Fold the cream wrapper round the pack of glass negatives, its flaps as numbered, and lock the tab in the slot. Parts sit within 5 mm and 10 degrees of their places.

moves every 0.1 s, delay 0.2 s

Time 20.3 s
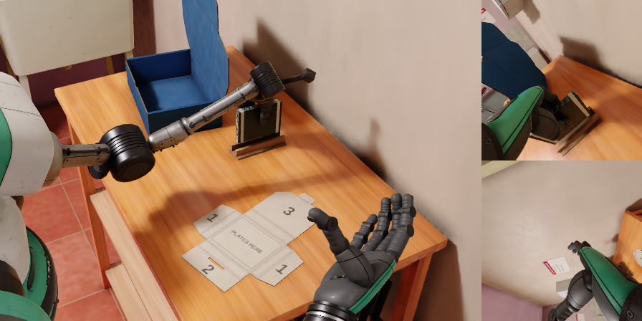C538 R538613380491421560572537559096t515464606i521629607m504630608r487631605l469624585e468698306 L516706554505599512525510404009t516466624i520441625m503443625r487446621l472445610e444687495

R517490514531473533500e514499518
R522497519530472536500e514499519
R525503525528471539500e514497519
R526511533526470541500e514495519
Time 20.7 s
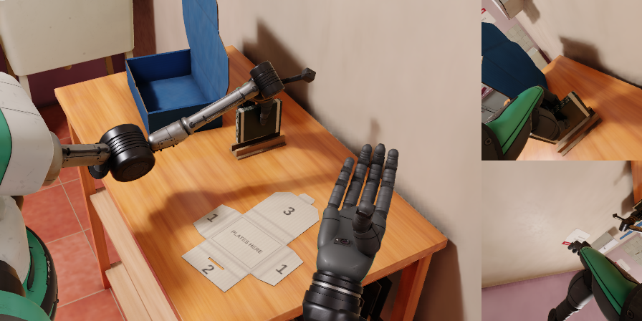C538 R544606384516403519530523593096t515464606i521629607m504630608r487631605l469624585e473699314 L516706554505599512525510404009t516466624i520441625m503443625r487446621l472445610e444687495

R524519542523469543500 Lt500461479m502512494
R520526551520469546500
R514532559517469547500
R506538566514469549500e514489520
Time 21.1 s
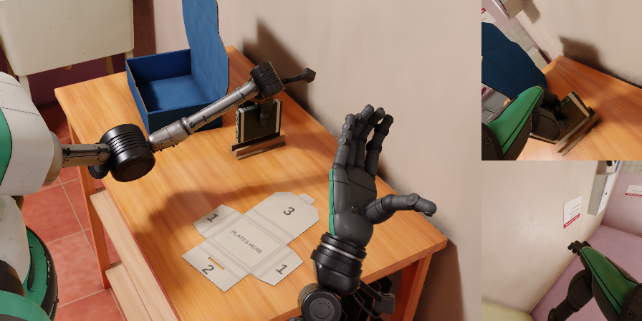C538 R556611397565424503483489598096t515464606i521629607m504630608r487631605l469624585e479697323 L516706554505599512525510404009t516466624i520441625m503443625r487446621l472445610e444687495

R498542569511469551500e514487519 Lm500513493r501505498
R489545569508471553500
R480546566505473555500
R471545561502475557500e514478516
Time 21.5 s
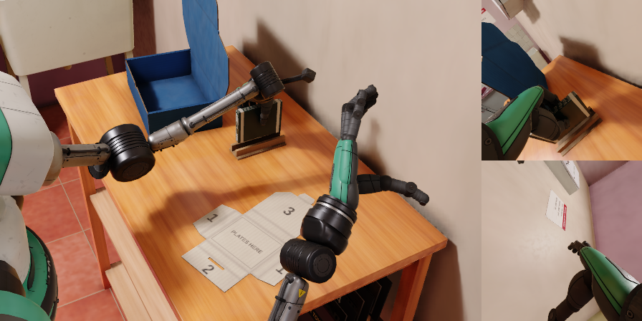C538 R561628425594480529465449579096t515464606i521629607m504630608r487631605l469624585e485693332 L516706554505599512525510404009t516466624i520441625m504443625r487446621l472445610e444687495

R462543554499477557500e514475514
R455540545495481555500e512476514
R450536536492484552500e510478515
R447530528490486549500e509478515
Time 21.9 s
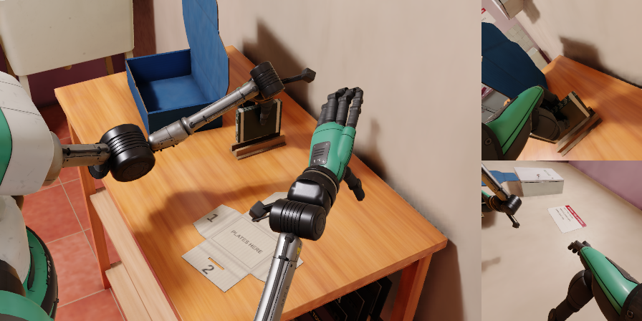C538 R549650452565547560490427568096t515464606i521629607m504630608r487631605l469624585e490686340 L516706554505599512525510404009t515466624i520441625m503443625r488446621l472445610e444687495

R446524520488488545500e507479514
R448519513486490541500e506480513
R451514506485492536500e505481512
R455511502484494532500e504484511
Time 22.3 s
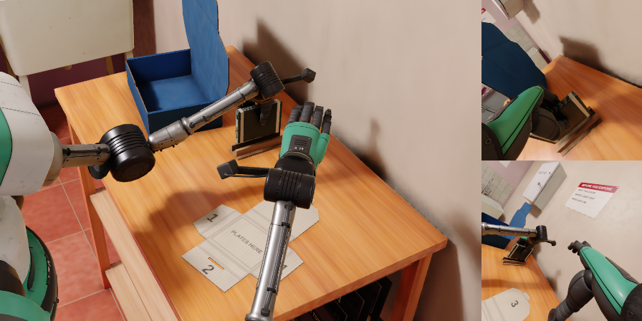C538 R525665465505582557523443579096t515464606i521629607m504630608r487631605l469624585e494677346 L516706554505599512525510404009t515466624i520441625m503443625r488446621l472445610e444687495

R461507499485495527500e503485510
R466505497486496523500e502487509
R472502496488497520500e502488507
R477500495489498516500e501490506
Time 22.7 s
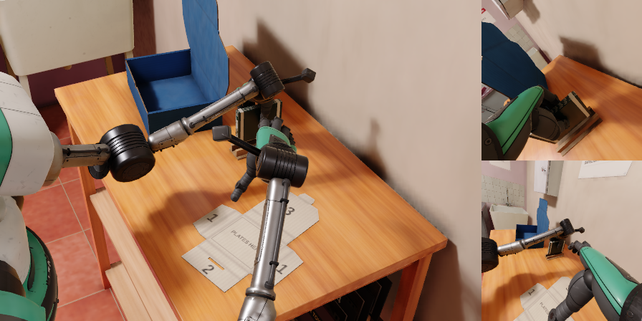C538 R504671466460584536535477591096t515464606i521629607m504630608r487631605l469624585e496670351 L516706554505599512525510404009t515466624i520441625m503443625r488446621l472445610e444687495

R482500495491498512500e501492505
R487498497494498508500e500494504
R492500498496499505500e500497503
hold
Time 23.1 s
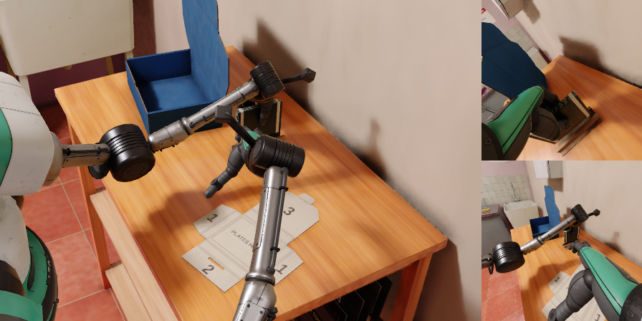C538 R493671463440577521534501594096t515464606i521629607m504630608r487631605l469624585e496665353 L516706554505599512525510404009t515466624i520441625m503443625r488446621l472445610e444687495

hold
R500499499
hold
hold
hold
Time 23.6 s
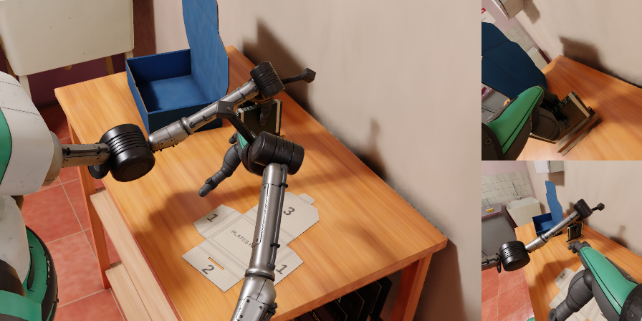C538 R491671463436575518533505594096t515464606i521629607m504630608r487631605l469624585e496665354 L516706554505599511525510404009t515466624i520441625m503443625r488446621l472445610e444687495

R499499499
hold
R499499499
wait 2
R508508514r500497502l501499501 L496495491502507498500t499461480
R516519528t500507505i500496502m500498501 L493492482504514496500
R517530532t500502502i500498502m500498502 L491492479504518495500
R514535527t500507505i500496502m500498501r500499501 L492491479504518495500e471525507
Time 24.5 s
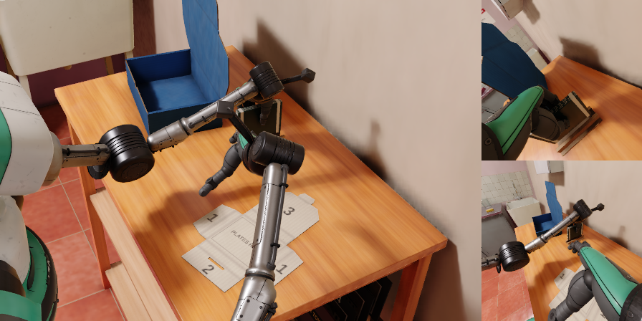C538 R493672464436575518533505594096t515464606i521629607m504630608r487630605l470623586e496665356 L516705553506599512522511403009t515466624i520441625m503443625r488446621l472445610e442689495

R511532519t500518510i500491505m500494502 L491491479505518495500
R508524513t500500501i500501500m500499500 L490491479505518496500
R504511507t500507504i500497502m500497502 L489491482505518496500
Rt500489494i500505498m500502501 L488492484504518495500
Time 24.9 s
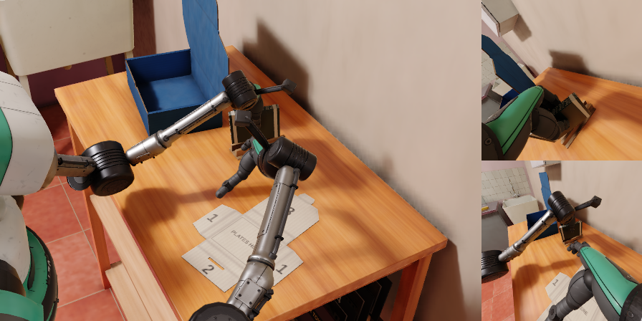C538 R499685476436575518533506594096t515473613i521623610m504627610r487628607l471621588e493669368 L513702545518597516498517401010t514467624i520442625m503443625r488445622l472445610e430700498

L487494485504518495500
L486493486505518495500t501460479i499523489
R500500499 L486493487505518495500
L485494487504518495500i498522490
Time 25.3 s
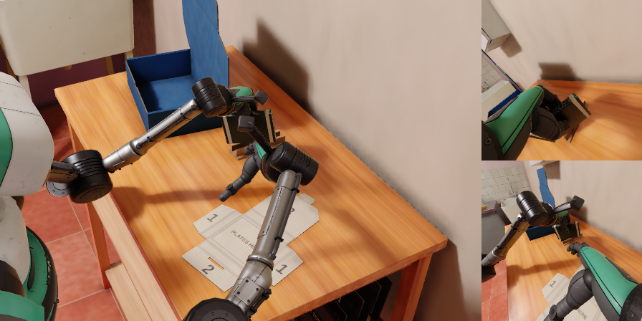C538 R500688478436575518533506594096t515469611i521626610m504627611r487628607l471621588e492669370 L509699539529594517475525406010t514467624i520442625m503444625r488445622l472445610e417707499

L485494488504517495500t502459479i497518492m502512494l501503499
L485494488505517495500t502458478i496516493e463503503
L485494488505518495500
L484494488504518495500
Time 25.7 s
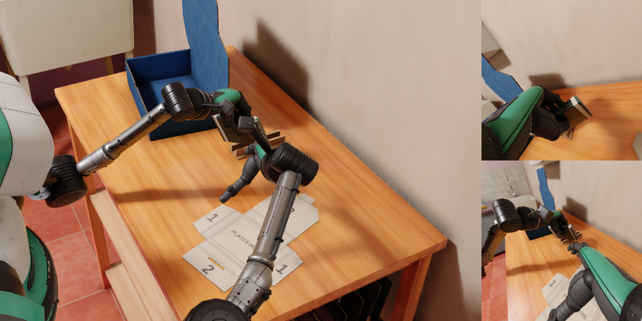C538 R500688478436575518533505594096t515466609i521627610m504627611r487628607l471622588e492670370 L503697534540590515455534418010t514469624i525444625m504444625r488444622l472445610e403711500

L484494489504518495500t503458478i497519491m500513494l500501499
L485494489505518495500
L486494489505518495500i500522489
L486495488504517495500i503525487m500512494
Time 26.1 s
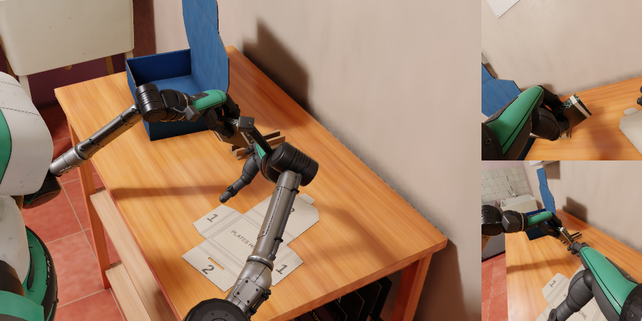C538 R500688478436575518533505594096t515466609i521627610m504627611r487628607l471622588e492669370 L497695529550586510439544434010t514468624i519443625m505444625r488445621l472446609e387711500

L486495487504517495500i502524488
L487496485505518495500i499520491r500505498
L489496484505518495500
L490497482504518495500t504458478i501523489m501511494
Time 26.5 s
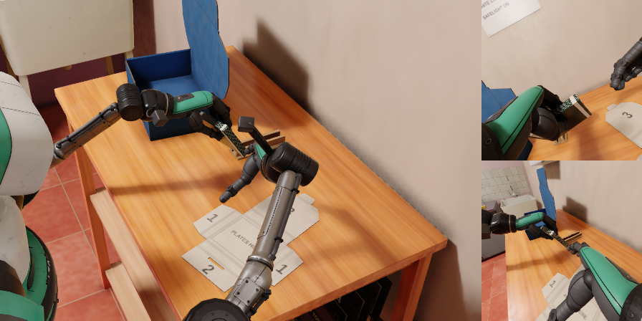C538 R500688478436575518533505594096t515466609i521627610m504627611r487628607l471622588e492669370 L492693524558582503428553455010t514468624i521443625m504444625r488446621l473446608e375710498

L492497480504518495500i503526487
L493498478505518495500
L495499475505518495500i500522489
L497500472504518495500i498519491
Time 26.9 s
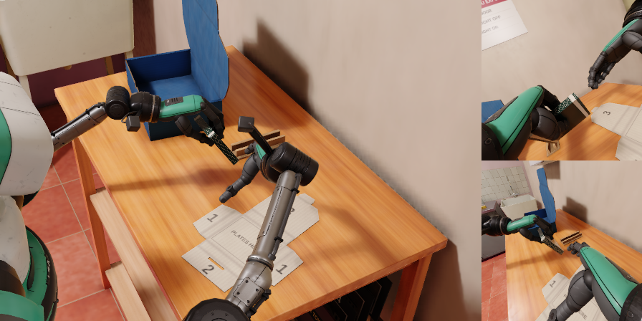C538 R500688478436575518533505594096t515466609i521627610m504627611r487628607l471622588e492669370 L488691516563577493424561478010t514468624i520442625m504444625r487446621l473446608e366707498

L500501469504518494500
L502502466505518494500i501524488
L503503464505518495500i503526487r500503499
L503503463505518495500i502525488
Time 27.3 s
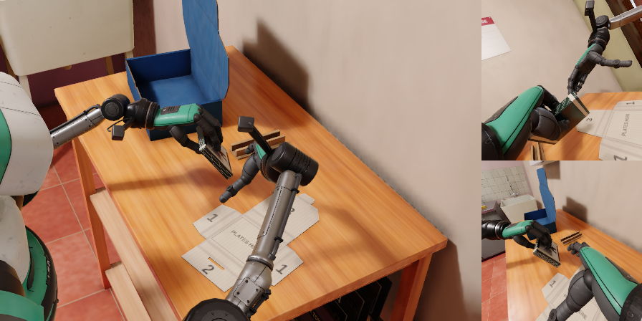C538 R500688478436575518533505594096t515466609i521627610m504627611r487628607l471622588e492669370 L487692505566573482426567502009t514467624i516442625m504444625r487447621l473446608e364706497

L503503463504518495500i498520491e510504502
L503503465504517495500
L503502472504514496500i500523489r501505498
L502500480503510497500i502525488
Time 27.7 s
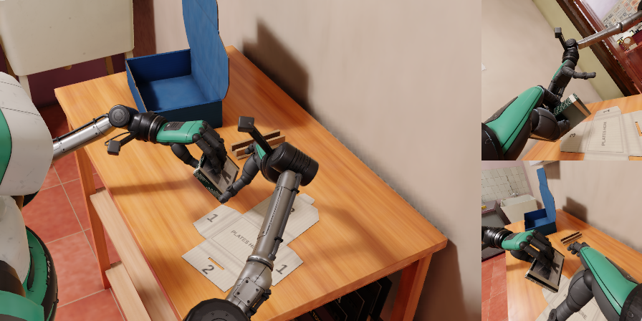C538 R500688478436575518533505594096t515466609i521627610m504627611r487628607l471622588e492669370 L489693489565570471435571525010t515468624i519442625m504444625r486446621l473446608e367708497

L501500488
L500499495500502499500i499522489
hold
hold
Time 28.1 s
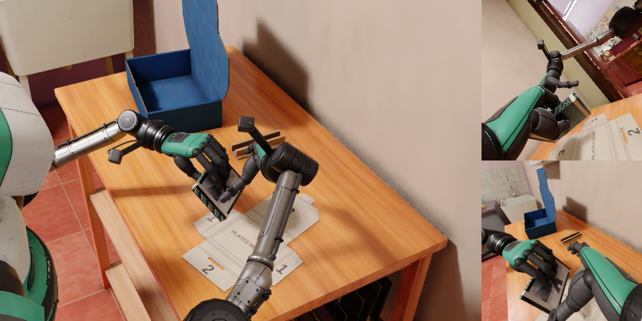C538 R500688478436575518533505594096t515466609i521627610m504627611r487628607l471622588e492669370 L491694480563569464442573537010t515468624i521442625m504444625r487447621l473446608e371709498

Li498520491
hold
R498501500500500499500
R491508501500503497500 Li497518492l501501500
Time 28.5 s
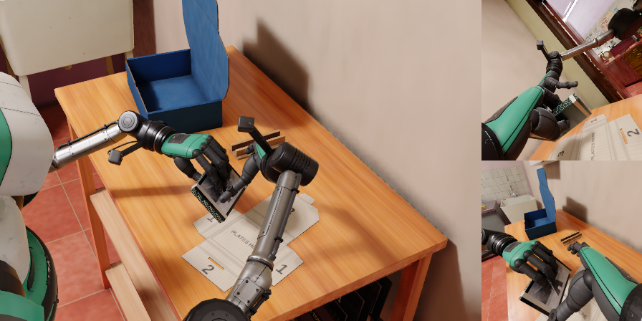C538 R500688478436575518533505594096t515466609i521627610m504627611r487628607l471622588e492670370 L491694479564568464443573538010t515468624i523443625m504444625r487446622l473446608e371709498

R483516501501506495500t500503502i500497502m500497502r500498502l500499501
R481518502501504496500t500504503m500499501r500497503e502508486
R484515504t500511506i500494503m500497501r500494505l501497504
R490510504t500504503i500496504m500496504r500496503l501497503
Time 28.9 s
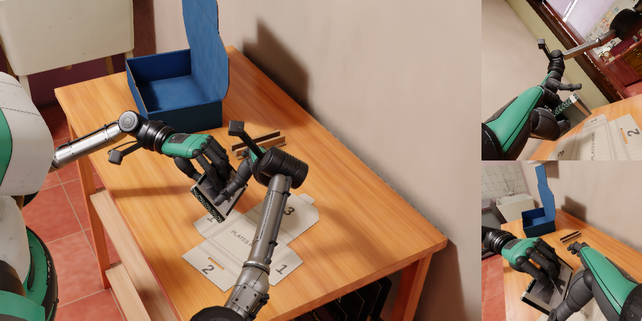C538 R497692478440577521537504593096t515467610i521626610m504626612r487627607l471621588e493672366 L491694479564568464443573538010t515468624i524443625m504444625r486446622l473447609e371709498

R493506503m500496504r500495503
Ri500497503m500496504 Lt503458477r502506497
R499500500t500500501
Rt500503502i500495503m500496503r500497503l500497503
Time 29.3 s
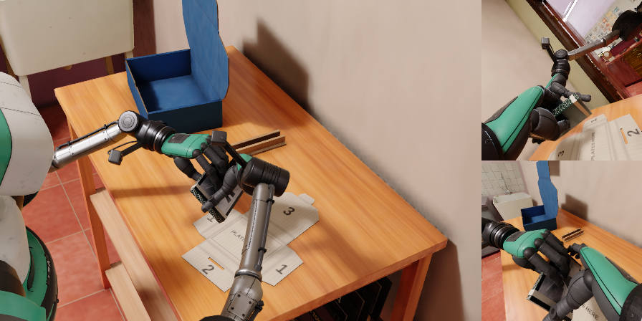C538 R492696480441578522538503592096t515474614i521621614m504622616r488622612l472617592e492674365 L491694480564568464443573538010t515468624i524443625m504444625r486446622l473447609e371709498

Rt500510506i500491506m500491506r500492506l500492506
Rt500511506i500489507m500488507r500489507l500489508
Rt500506504i500498501m500494503r500495503l500495503
Rt501499499i500495502m500499500r500494503l500496503
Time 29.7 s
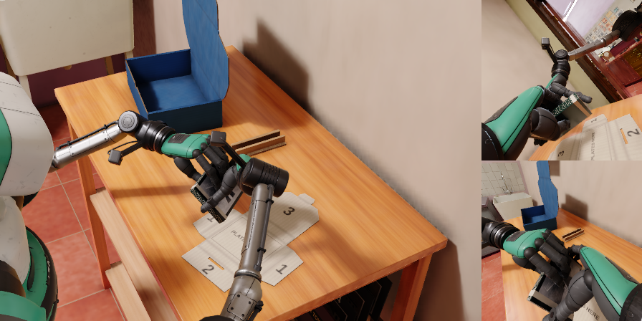C538 R492697480441578522538503592096t515476617i521616618m504617620r488617616l472613596e492674365 L491694479564568464443573538010t516468624i524443625m504444625r488446622l473447609e371709498

Rt501512504i500487505m500497500r500498500l500497502
Rt501526506i500481506m500492501r500497501
Rt501534507i500478506m500490501r500496501
hold
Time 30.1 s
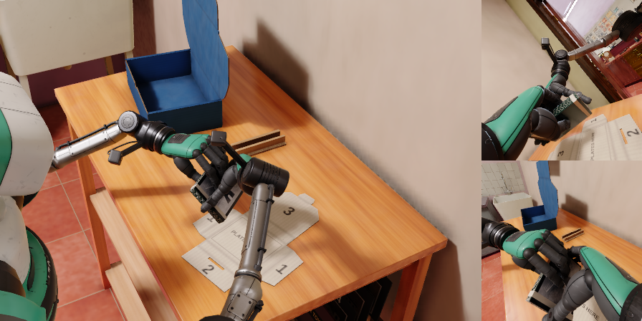C538 R492697480441578522538503592096t515477618i521614620m504611623r488610620l472605601e492674365 L490694479563568464443573538010t516468624i524442625m504444625r488446621l474447609e371709498

Rm500489501r500495502
Rt499530506m500489502 Lt503458477i496519491l499500500
Rr500494502
hold
L500499499t502467486i498515494m500508496r500504498
Lt500488497i500505499m500503499r500502499
Lt500501500i501500500m500499500r500499500l500499500
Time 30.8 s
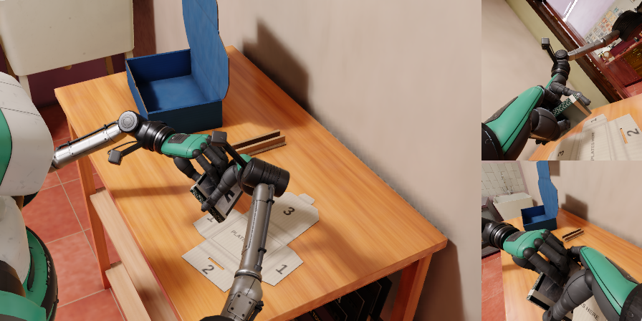C538 R492696480441578522538503592096t515481619i521613620m504611623r488611620l472604602e492674365 L490694479563568464443573538010t516468624i522443625m504444625r488446621l473447609e371710498

Li501498500r500498500l500498500
Lt500500499i500497500m500497500r500497500l500497500
Rt498529505m501488502r501493502 Lt500500499i500497500m500497500r500497500l500497500
Lt500502499i500494500m500493500r500493500l500493500
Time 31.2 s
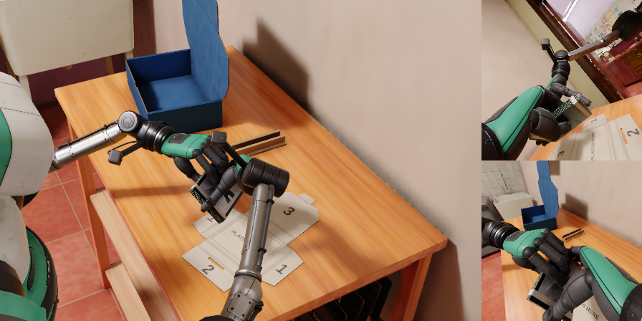C538 R492697480441578522538503592096t515481620i521613620m504612623r487611619l472604602e492674365 L490694479564568464443573538014t516472625i523442625m504444625r488445621l473446609e371710498

Lt500506499i500489500m500489500r500490500l500485501
Lt499511499i499485500m500485500r500486500l500485501
Lt499512500i499485501m500485501r500484500l500487501
Lt500507500i499491500r500487500l500487500
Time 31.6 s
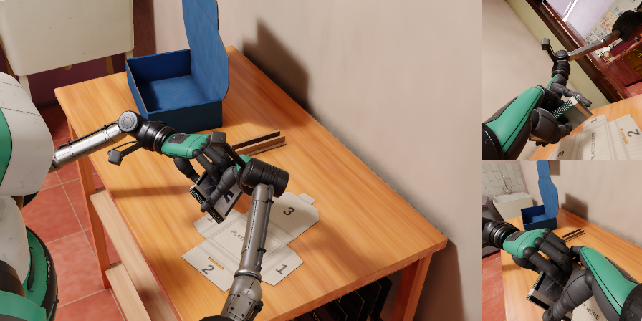C538 R492697480441578522538503592096t515481620i521613620m504612623r488611619l472604602e492674365 L491694479564568464443573538025t516476624i523435625m504436625r487438621l473437609e371709498

Lm500495500
Rt497528505m501487502
hold
Ll499498499
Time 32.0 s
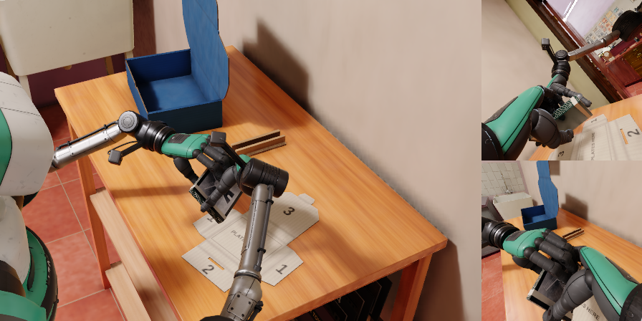C538 R492697480441578522538503592096t515481620i521613620m504612623r488611619l472604602e492674365 L490694479564568464443573538050t515486624i521421625m504421625r487421621l473420610e371709498

hold
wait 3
L499498501
L497497502l499499500
L493492504
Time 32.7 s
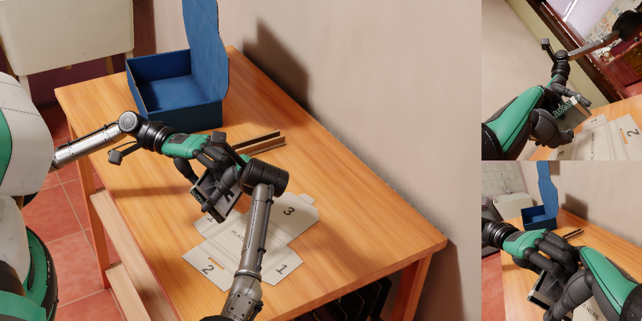C538 R492697480441578522538503592096t514481620i521613620m504612623r488612619l472604602e492674365 L490694479564568464443573538051t515486624i521421625m504421625r487421621l473418609e371709498

R500499499500500499500t499527505i499478506m500487502 L488487506l498499500
R502502498501495495500 L479478512501500501500l499500500
R504505497502489491500 L473473518501499503500l500501500
R505508497502485490500 L477482523502495507500
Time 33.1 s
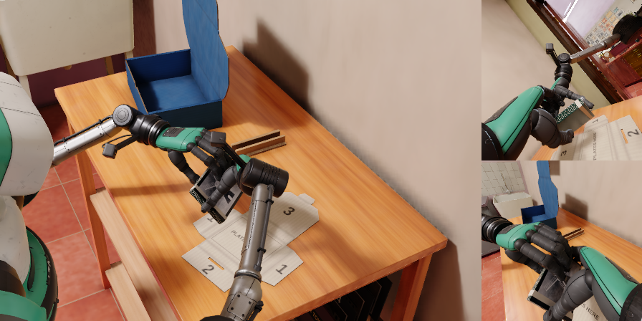C538 R492697480442579521538502593096t514481620i521613620m504612623r488612619l472604602e492674365 L487690482564568464443573538051t515486624i521421625m504421625r487421621l472417609e370709498

R505508497502485489500 L487498524503491512500
R505508497502485489500 L495509523504489514500
R505508496502485489500 L500513521505489514500
R505508496502485489500 L503516518505489514500e495477517
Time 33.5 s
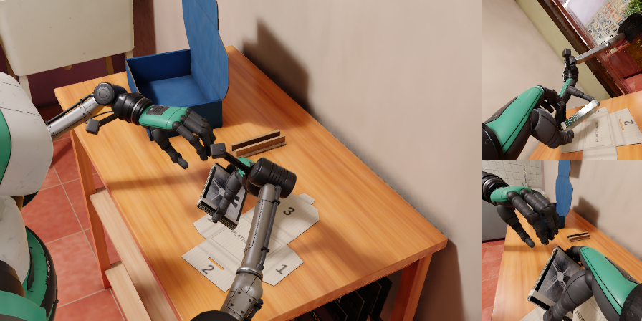C538 R494701478451586513518495598096t514481620i521613620m504612623r488612619l472604602e491674368 L478686491557577472431564534051t515486624i521421625m504421625r487421621l472418609e364704500

R505508497502486489500 L506519515505489515500
R505508497502486489500 L510522511505489515500
R505508496502485489500 L514524507505489515500
R505508496502485490500 L518527502504489514500
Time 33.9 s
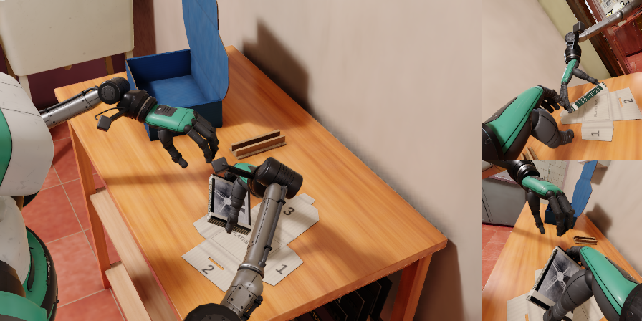C538 R497705477463593507495491600096t514481620i521613620m504612623r488612619l472604602e490674371 L480693499543589485415546526051t515486624i521421625m504421625r487421621l472418609e362695507

R505508496502485490500 L520527500504489513500
R505508496502485489500t498526505r500492502 L517523500504490511500
R505508496502486489500e500495503 L511516500504493508500
R504508496503486489500e502492502 L505508500502496504500
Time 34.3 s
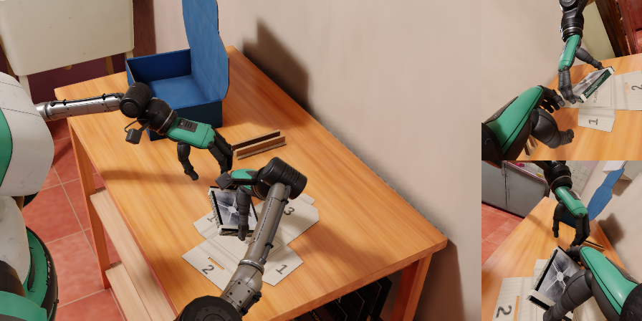C538 R500710475476597503472491596096t515481620i521613620m504612623r488611619l472604602e489674374 L487705500526597495404526514051t515486624i521421625m504421625r487421621l472418609e369682517

R504508496503485489500e501491501
R505508495502485489500e501490501 L500500500500500500500
R504509495502486489500e502492501
R505508495502486489500e501494501 L500499499
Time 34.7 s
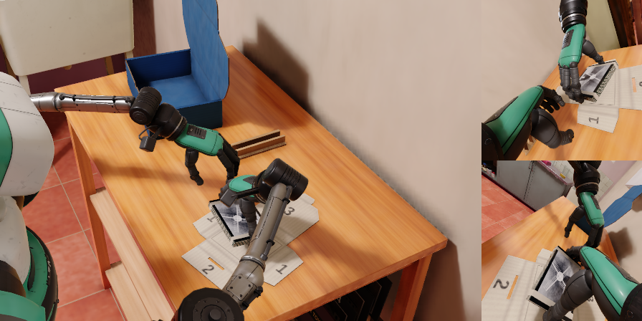C538 R502714473492600503452493587096t515481620i521613620m504611623r487611619l472604602e489672375 L489708501520598498403521509051t515486624i521421625m504421625r487421621l472418609e373674521

R505508495502486490500e501495501
R503506496501489492500 L499499499
R502504497501492494500
R501501499t497525505m501487502r501493502
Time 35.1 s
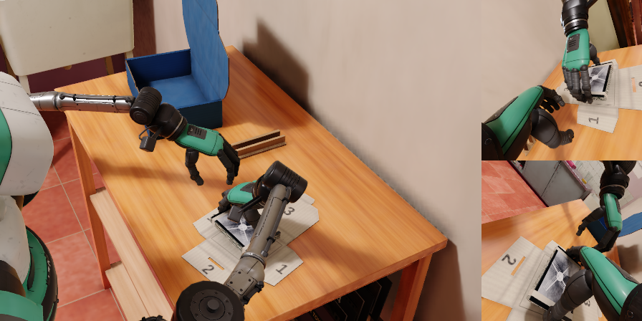C538 R505718472506600506434499575096t515481620i521613620m504611623r487611619l472604602e490669376 L489708501520598498403520510051t515486624i521421625m504421625r487421621l472418609e373674521

R500500499500498498500
hold
hold
hold
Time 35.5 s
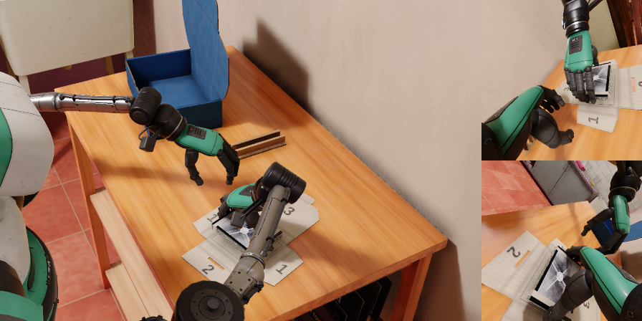C538 R506719471510599507430502572096t515480620i521612620m504611623r488611619l472604602e490669376 L489708501520598498403520510051t515486624i521421625m504421625r487421621l472418609e373674521

hold
hold
R500498500
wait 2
R499498500
Rt496524505i500479506m500487502
R499499500
R500506500499499501500e498498504
R500513500498499502500e497497508
R500514501
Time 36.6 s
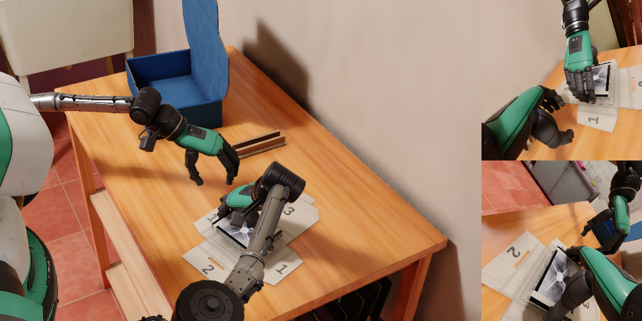C538 R506719471510599507430502572096t514480619i522612620m504611623r488611619l472604602e490669376 L489708501520598498403520510051t515486624i521421625m504421625r487421621l472418609e373674521

R500511500
R500507500
R500504499t502520505i499485505m500490502r500494502l500499501
R500504499t499506502i500495502m500497501r500498501l500500501
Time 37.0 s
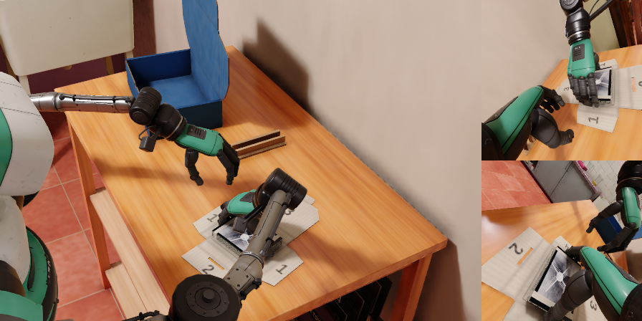C538 R506725472508600505430502571096t514480619i522612620m504611623r488611619l472604602e488669378 L489708501520598498403520510051t515486624i521421625m504421625r487421621l472418609e373674521

Rt499499500i501500500m500501500r500501500l500501500
Rt498499499i500500499r500502499l500502498
Rt499499498i500501499m500501499r500502498l500504497
Rt499498498i500502499m500502499r500502498
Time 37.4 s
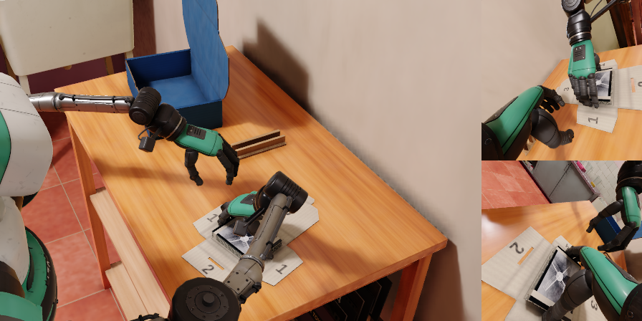C538 R506725471508599507430501571096t516479619i522614620m504612622r488612619l472604603e488670378 L489708500520598498403520510051t515486624i521421625m504421625r487421621l472418609e373674521

Rt499496497i500506496m500507495r500506496l500507495
Rt498494496i500507495m501511493r500508494l500510492
Rt498496497i499504497m501510493
Rt501498498m500503498l500505495
